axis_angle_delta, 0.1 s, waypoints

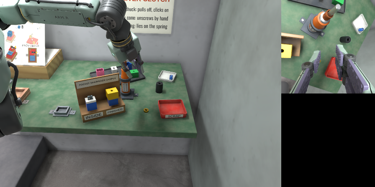R 681 -20 922, 45 3 -89, 82 -42 39, 31. Base. Camera 131 -399 1290, 69 44 -58, 54 -84 1

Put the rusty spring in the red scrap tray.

position: 0.0 1.3 1.7; rotation: 0.42 -0.26 -0.87 17.3
base: -0.1 0.0 0.0
